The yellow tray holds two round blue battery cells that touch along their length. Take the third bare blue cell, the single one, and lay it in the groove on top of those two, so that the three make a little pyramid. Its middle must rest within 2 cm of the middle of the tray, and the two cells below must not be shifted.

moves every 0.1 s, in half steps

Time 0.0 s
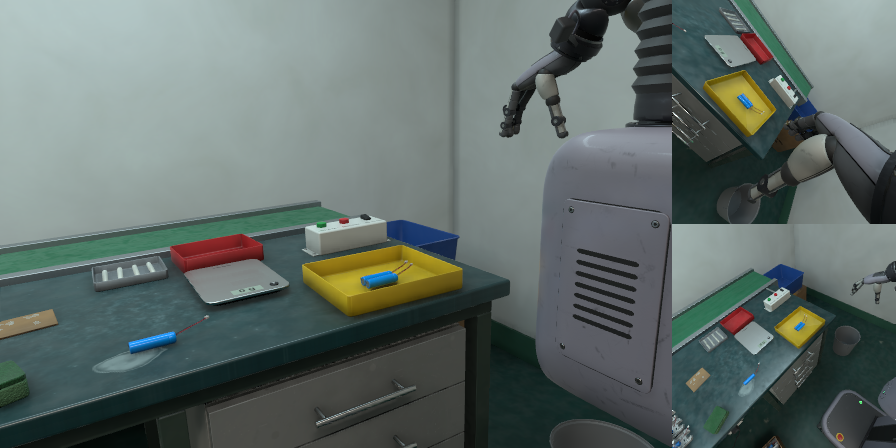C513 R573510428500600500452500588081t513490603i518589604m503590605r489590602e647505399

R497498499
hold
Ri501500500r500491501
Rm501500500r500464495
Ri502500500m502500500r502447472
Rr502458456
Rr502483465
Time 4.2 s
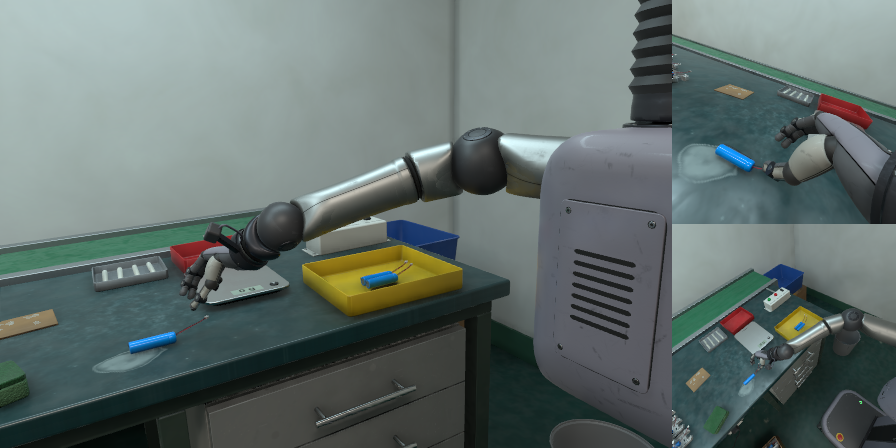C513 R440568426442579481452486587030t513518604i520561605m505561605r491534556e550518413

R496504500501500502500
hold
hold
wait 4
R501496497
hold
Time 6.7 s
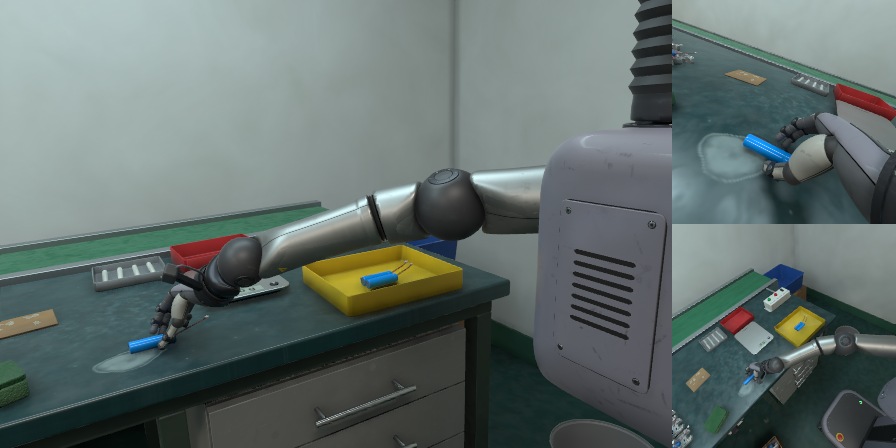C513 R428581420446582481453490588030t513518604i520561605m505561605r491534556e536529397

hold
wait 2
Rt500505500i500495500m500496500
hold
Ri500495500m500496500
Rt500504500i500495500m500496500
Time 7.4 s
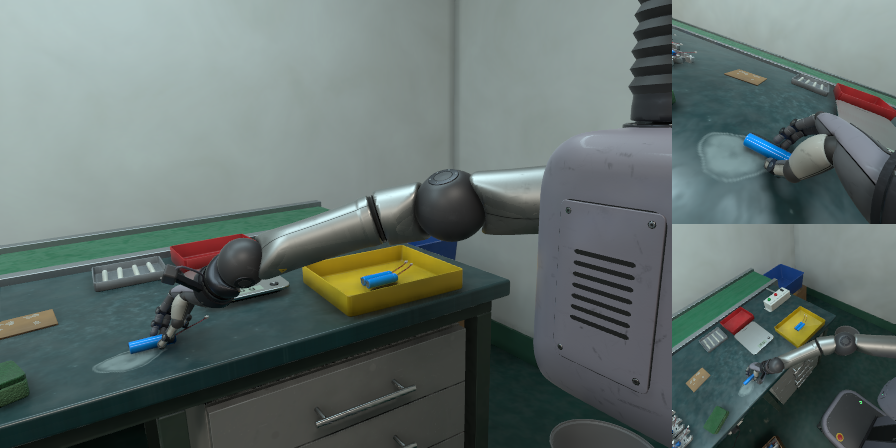C513 R428581420446582481453490588021t513523604i520556605m505557605r491534556e536529397

Ri500495500m500496500
Rt500503500i500495500m500496500
Rt500504500i500495500m500495500
Rt500501500i500499500m500499500
Rt500506498i499498499m500499499r500500498
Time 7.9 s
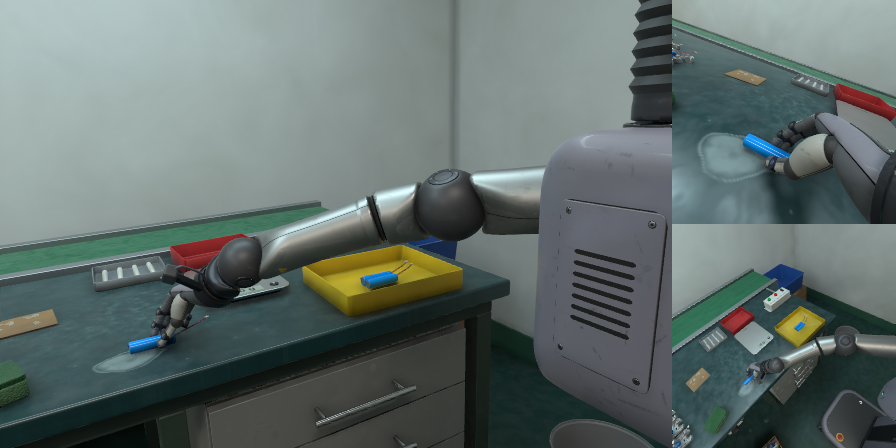C513 R428581420446582481453490588014t513524605i520551606m505553606r491534556e536529397

Rt501510497i499496498m500497498
R501492497m500496498r500500497
R501478497t501509497i499495498m500495498
R505456502r500500498
R511436506t500507498m500494498r500500498
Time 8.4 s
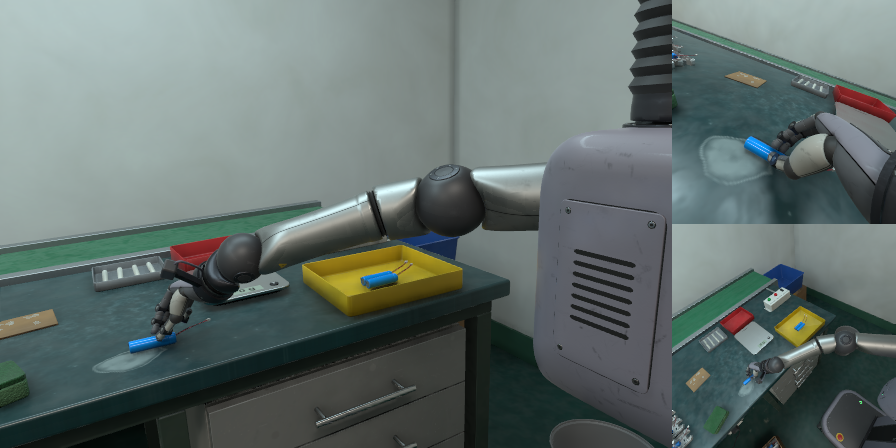C513 R428578420446582481453490588003t514532602i519547604m505550604r492534553e536527398

R533426520t500502500m500499500r500500498
R563426535t500501500r500500498e568440574
R587436550501500502500t499497503i501501502m500499502r500500504
R572456541r500500505
R543476522t499499502i501499501m500497501
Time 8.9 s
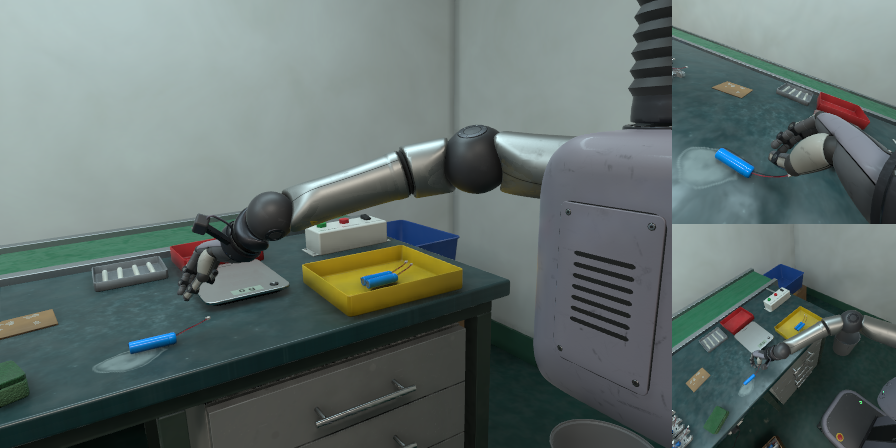C513 R440565427446582481453489588003t513532604i520547605m505548605r492534554e549516411

Rt500504500i500495500m500495500
Rt500505500i500495500m500495500
Rt500504499i500498499m500498499
Rt500507497i499497498m500497498r500500498
R498500496t500504498i499500499m500500499r500500499
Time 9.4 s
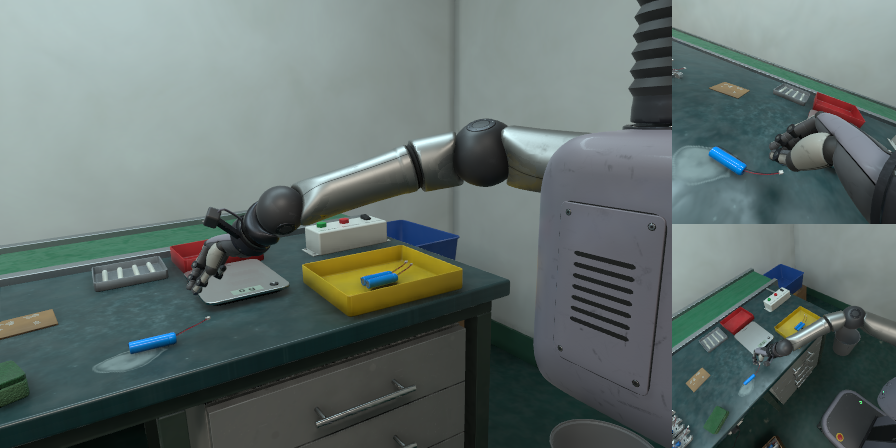C513 R442564428446582481453489588000t513536604i520543605m505543605r492534555e551515413

R492504493t500493501i500508501m500508501
R489510490500502500500t500484501i501513501m500514501r500500501
R485512487t500483500i500515500m500515500
R482514486t500488500m500510500
R482516484500502500500
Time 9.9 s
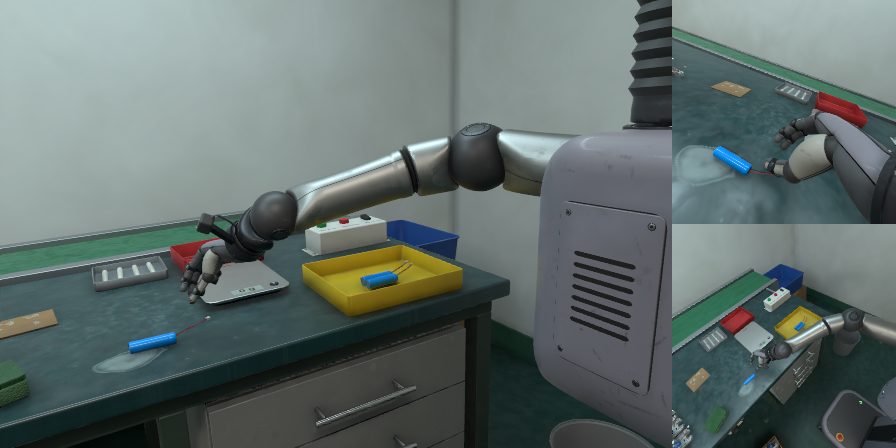C513 R440566426446582481454489588026t513520604i520559605m506559605r492534555e548517411

R480516485i500502500
R480516485500502500500
R480518485
R482520484500502500500
R482520486
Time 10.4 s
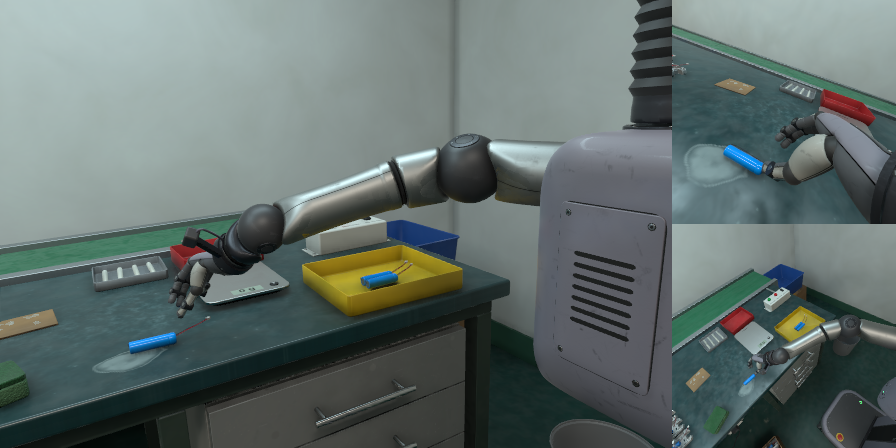C513 R435570424446582482455490589030t513518605i520560605m506560605r492534555e544520407

R482520486500502500500
R483522488
R485524487500502500500
R486526489
R487526491
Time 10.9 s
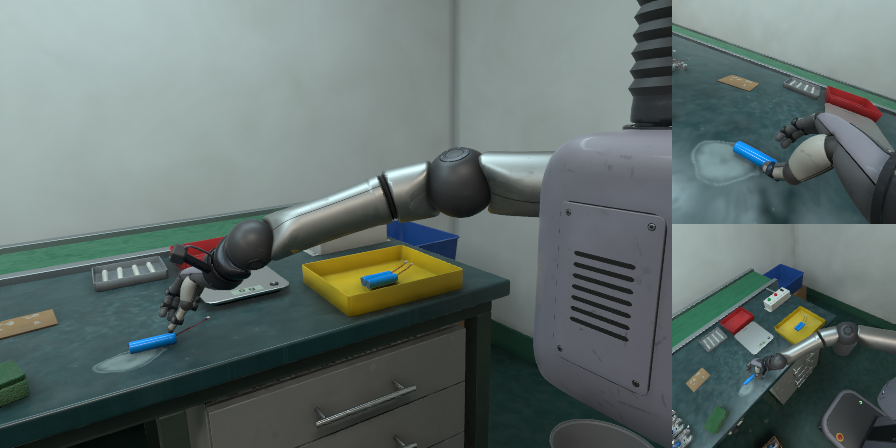C513 R432575421445582482456490589030t513518605i520560605m506560605r492534555e540524403

R488524492
R488522492
R490520493
R492516493
R493514494
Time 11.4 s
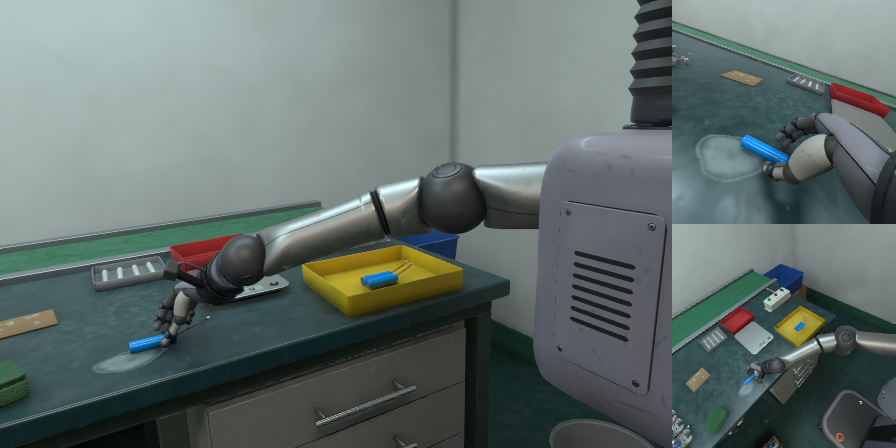C513 R430580420445582482456490589030t513518605i520560605m506560605r492534555e537528399

R496508495
R496506497
hold
hold
hold
Rt500503500i500499500m500498500
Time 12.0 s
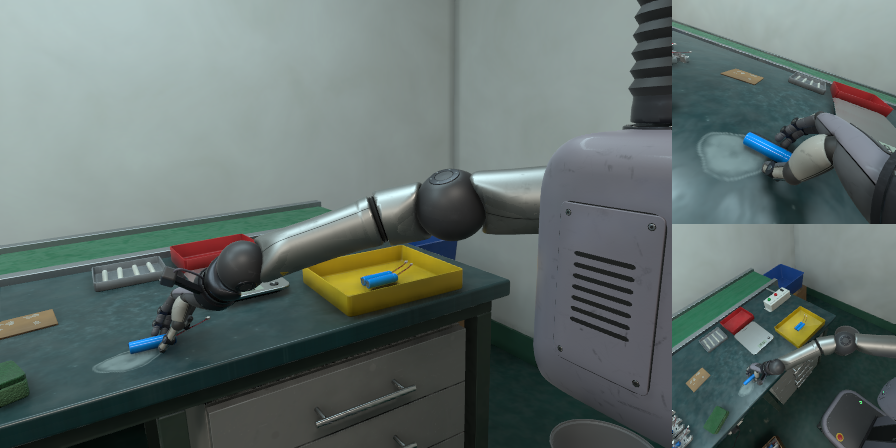C513 R429581420445582482456490589030t513518605i520560605m506560605r492534555e536529398

Rt500506500i500496500m500495500
Rt500506500m500495500
Rt500505500i500496500m500495500
Rt500504500i500496500m500495500
Rt500505500i500496500m500495500
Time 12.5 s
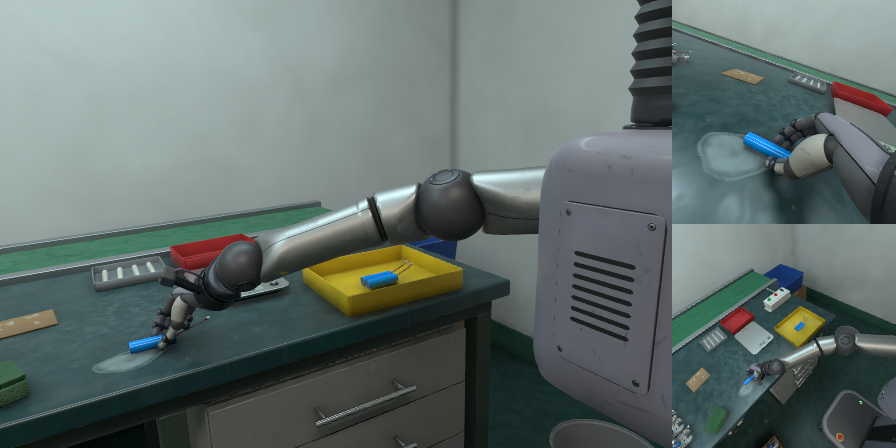C513 R429581420445582482456490589017t513524605i520555605m506554606r492534555e536529398

Rt499500500i500495500m500499500
Ri500495500
Rt500504499i500500499m500497499
Rt501509498i500499499m500495498
Rt501513497i499497499m499494498r500500497
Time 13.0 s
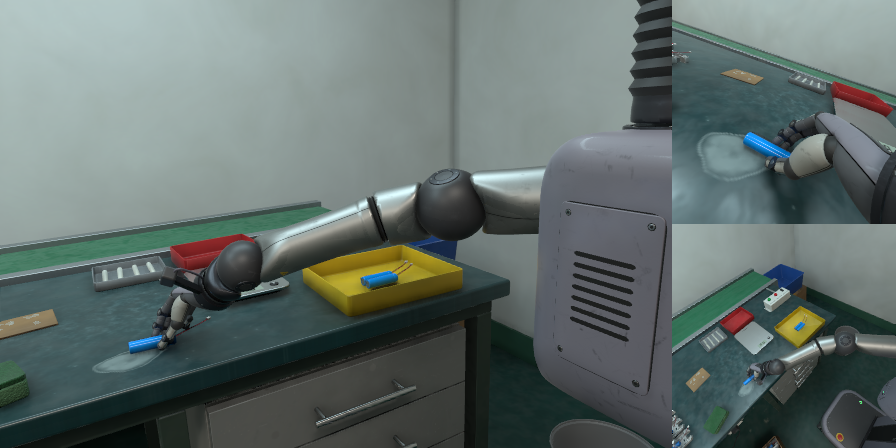C513 R429581420445582482456490589015t513525605i520553605m506552606r492534555e536529398

Rt501514496i499495499m499493497
hold
Rt501512496r500500498
Rr500500498
hold
Rr500500498
hold
Rr500501498
R502496499
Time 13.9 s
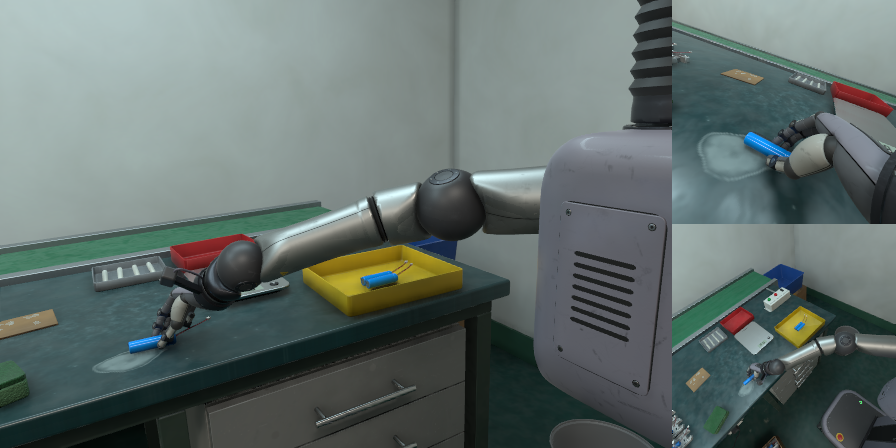C513 R429581419445582482456490589013t513527604i520552605m505553606r492535549e536529398

R502490499
R502478499r500501499
R502462499
R505448502
R523434511
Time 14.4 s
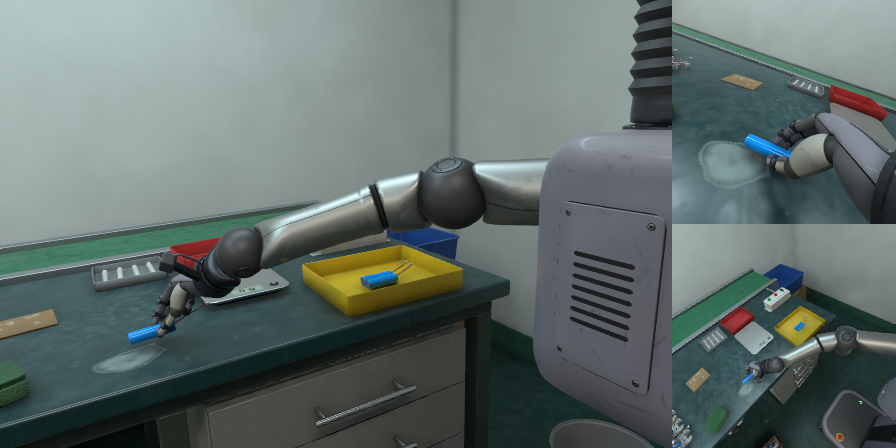C513 R429575420445582483456490589013t513527604i520552605m505552606r491536548e537526399

R548428526
R578432545502498499500
R602440558e604442586
R617452567
R623462571501498502500
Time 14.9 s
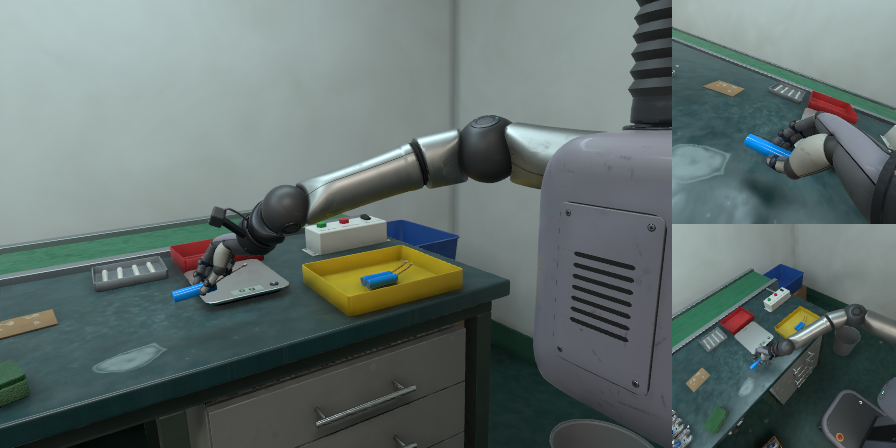C513 R447563431446582483456489589013t513527604i520552605m505552606r491536548e552514414

R627470573
R627478573503498501500
R627482573e622480538
R627488573502496499500e619484528
R627490573t500511497r500501499e619488519
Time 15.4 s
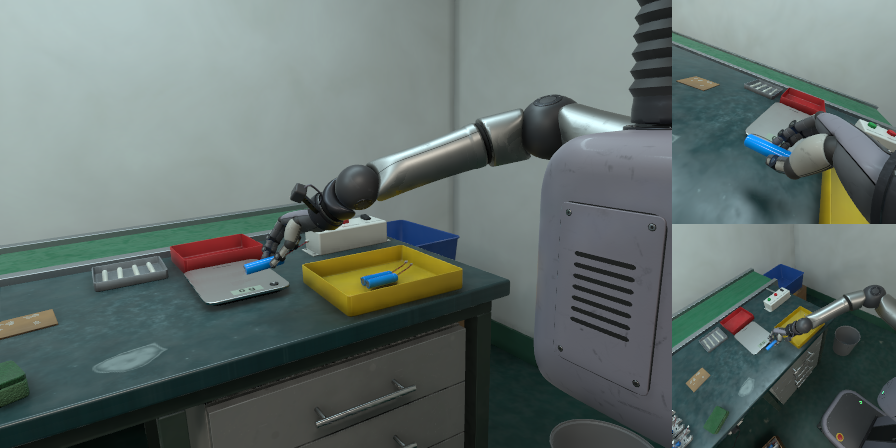C513 R473559447445582483454487588013t513527604i520552605m505552606r491536548e578508425

R629494573
R629498573502498499500
R627500573503498501500
R627504573e595494491
R627508573e589498487
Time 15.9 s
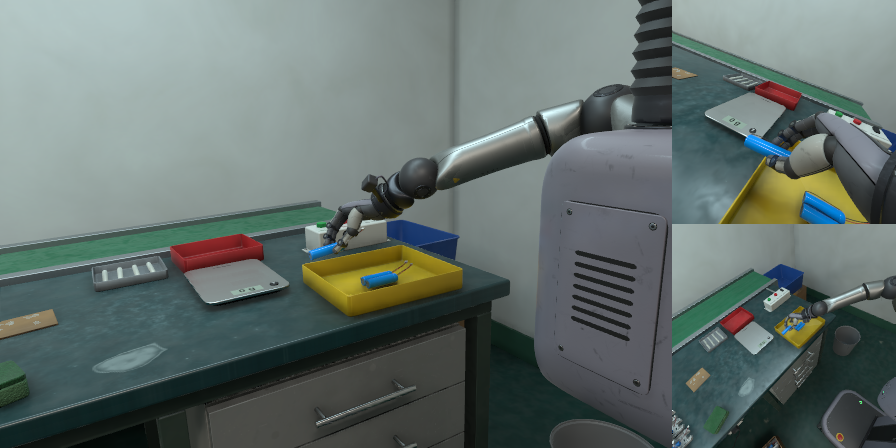C513 R499559463445582483453486587013t513527605i520552605m505552606r491537547e600506425

R625512574502498499500e586514486
R621516571503498501500e580530487
R606520563
R590522551503498501500
R567520539
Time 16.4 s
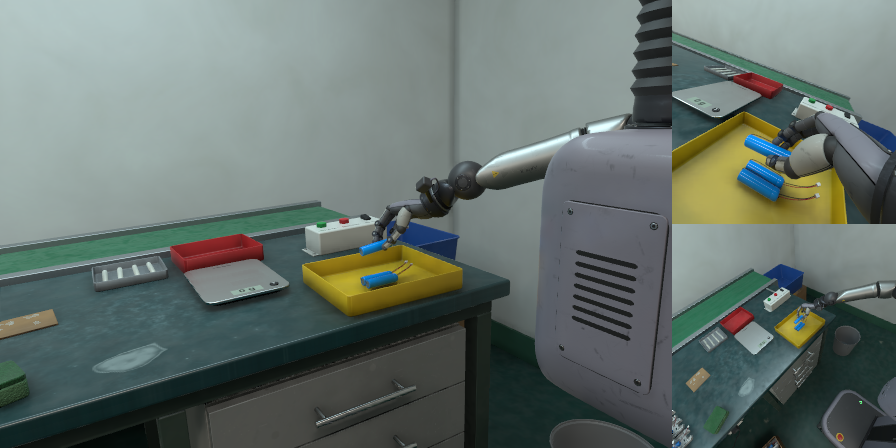C513 R522563476444581483452485587013t513527605i520552605m505552606r491537547e616512423

R550516527502498499500
R533512518
R521508512
R511504506
R505502502
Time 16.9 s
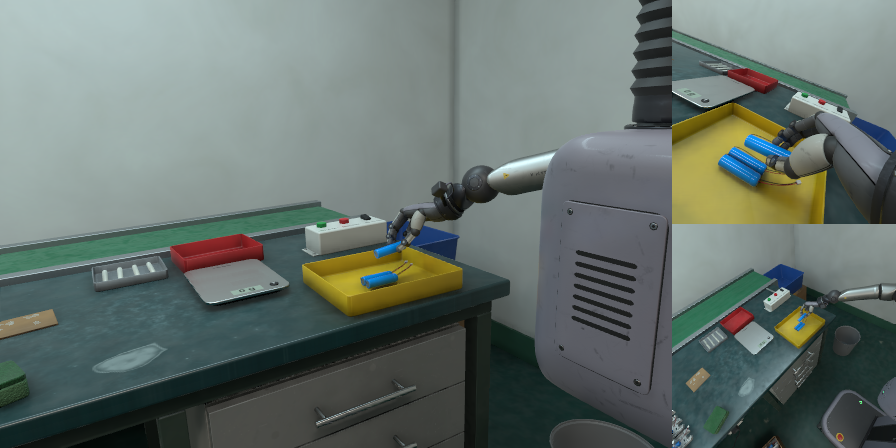C513 R528566480445582483452485586013t513527605i520552605m505552606r491537547e620517422

hold
hold
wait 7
R493504494499498503500
R487512491497498504500
R478520486494498507500t499511497
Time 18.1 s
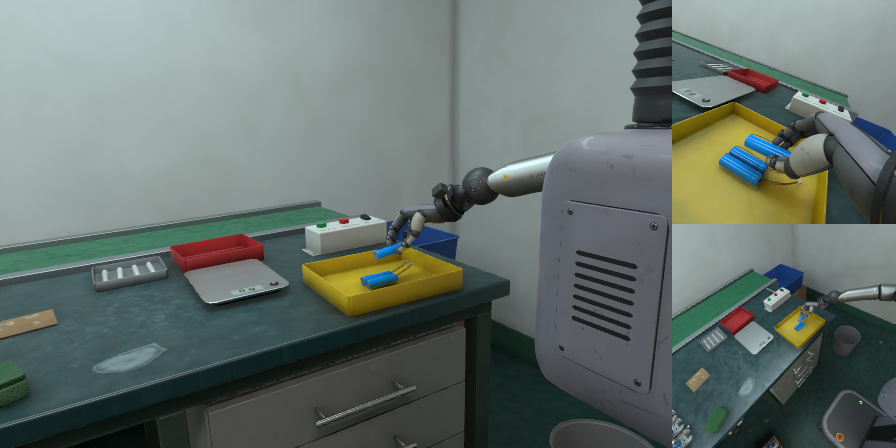C513 R527567480444581483451485586013t513527605i520552605m505552606r491537547e620518422

R475526483494498507500
R475530483494498507500
R477530484494498505500
R482526486495498504500
R486522489
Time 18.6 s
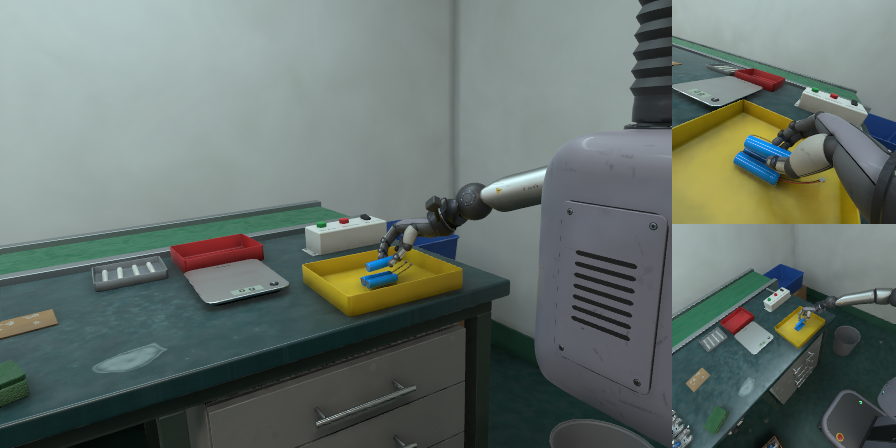C513 R522572477441578478451487586013t512527605i520551605m505552606r491537547e618522423

R489516492
R492510493
R496506495
hold
R498500496
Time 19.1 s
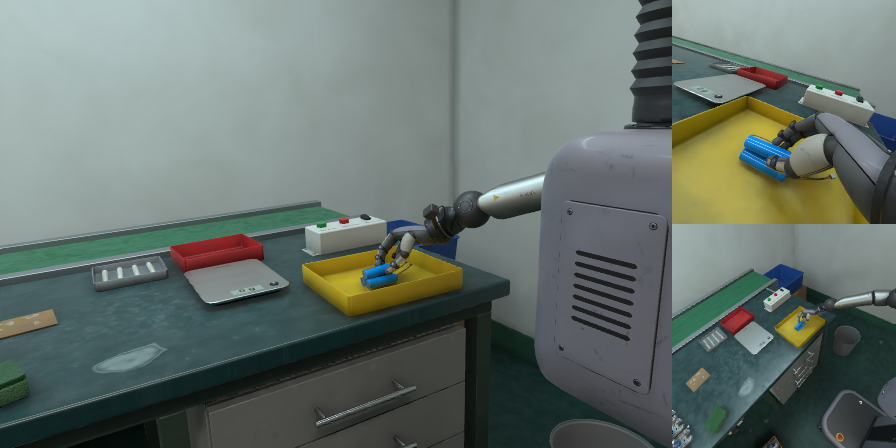C513 R521575476441577478450486586013t512527605i520551605m505552606r491537547e617524424

hold
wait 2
Rt501509498m500494498
Rt500503499i500499499m500498499
Rt500499500i500501500m500501500
Rt500498500i500503500m500502500
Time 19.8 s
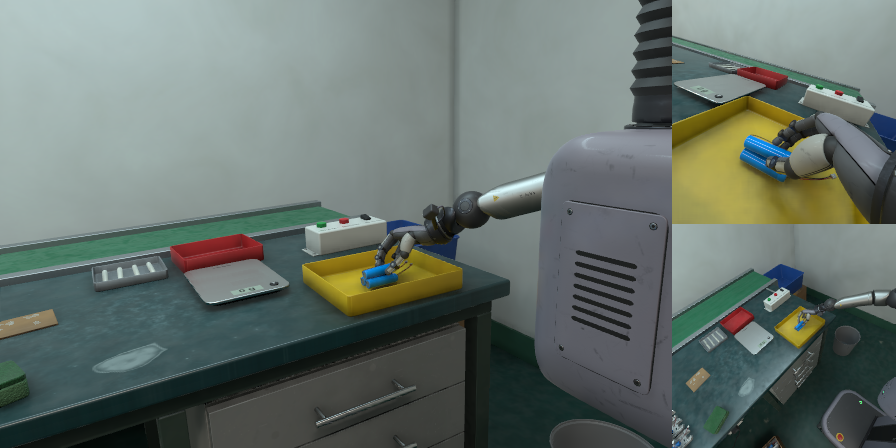C513 R521575476441577478450486586015t512525605i520552605m505553606r491537547e617523424

Rt500497500i500504501m500503500
Rt500496500i500505500m500504500
Rt500493499i500507500m500507499r500499504
Rt501495500m500505500
Rm500503500r500499504
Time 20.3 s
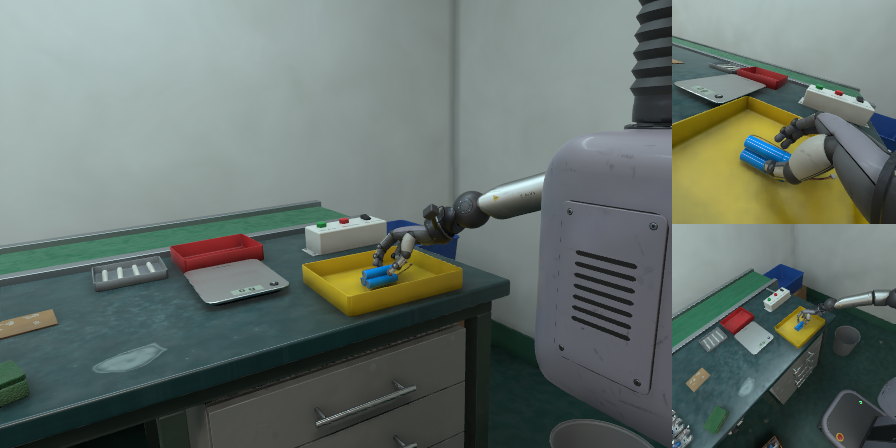C513 R521575476441577478450486586029t512519604i520560605m505560605r492536550e617523424

Rr500499504
Rr500499504
R499490498r500499503
R499480498r500499502
R499464498
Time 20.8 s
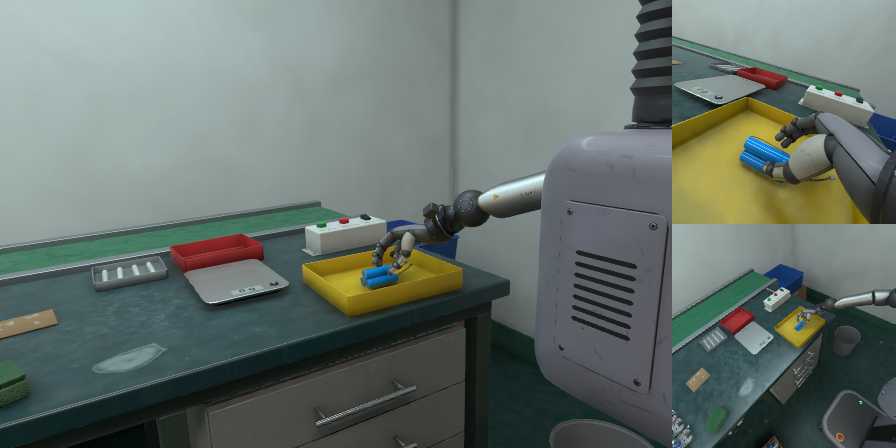C513 R521574476441577478450486586031t512517605i520561605m505561605r492534555e617523424

R500448496
R501426493
R504412489
R507410486
R508420483
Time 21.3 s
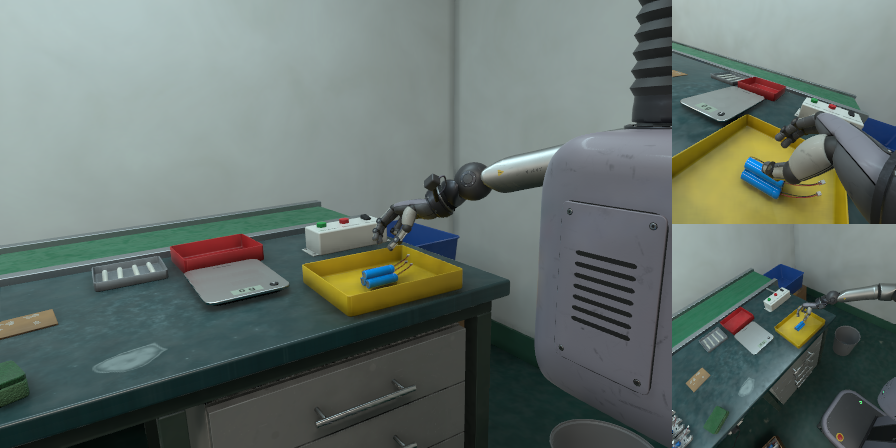C513 R522560475441577478450486586031t513517605i520561605m505561605r492534555e620516422

R506440484
R505458487e510480493
R503476492e506486495
Re503488496
hold
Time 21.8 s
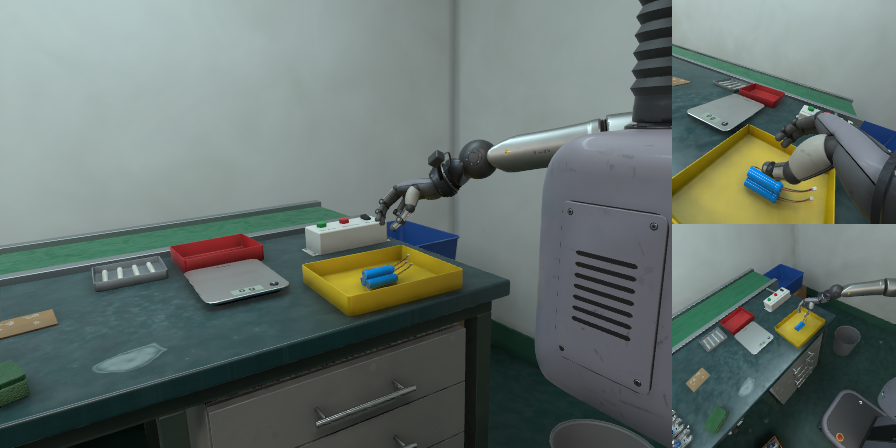C513 R523552473441577478450486586031t513517605i520561605m505561605r492534555e622512421

hold
hold
hold
hold
hold
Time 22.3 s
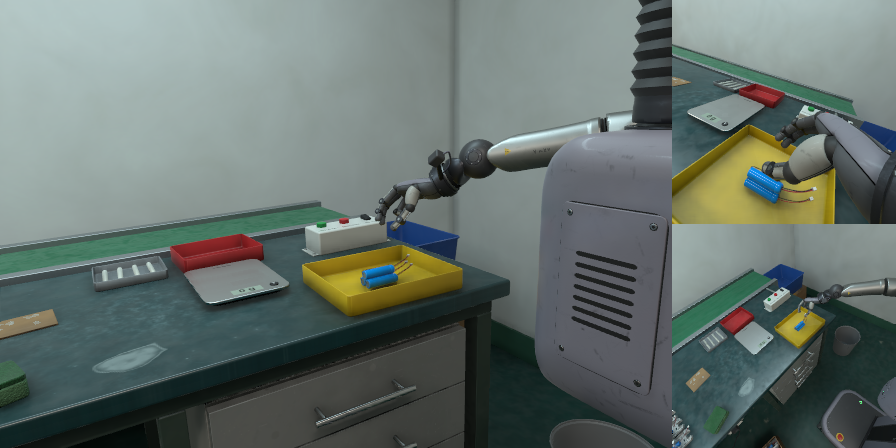C513 R523552473441577478450486586031t513517605i520561605m505561605r492534555e622511421

hold
hold
hold
hold
hold
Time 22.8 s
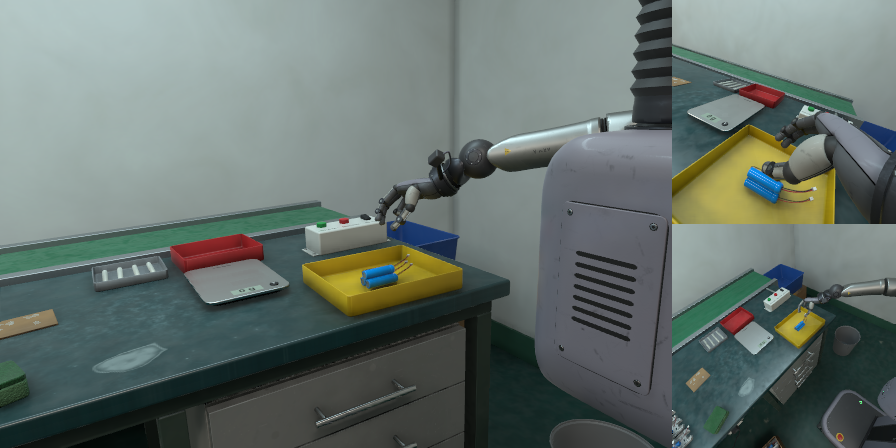C513 R523552473441577478450486586031t513517605i520561605m505561605r492534555e622511421

done
